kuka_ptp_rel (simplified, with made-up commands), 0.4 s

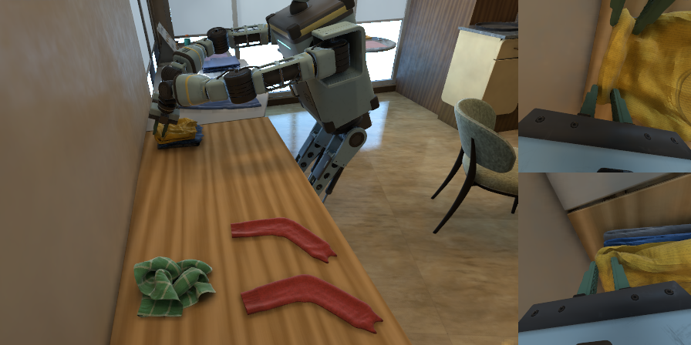R joints 111 16 -108 61 87 -48 -38, 693 -92 872, 39 20 -90, -92 8 -39, 24. L joints 102 6 -91 51 -107 56 -43, 699 22 875, 40 -20 -89, -91 -1 -41, 24. Torso joints 438. Base. Camera 545 1289 1445, -17 -82 -55, -97 23 -4

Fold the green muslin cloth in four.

R: PTP_REL {A1 5.33, A2 0.71, A3 1.05, A4 1.15, A5 5.51, A6 -6.92, A7 3.72}
L: PTP_REL {A1 4.76, A2 1.16, A3 1.83, A4 1.86, A5 4.58, A6 7.25, A7 -7.36}
SET_torso({t1 -1.2})
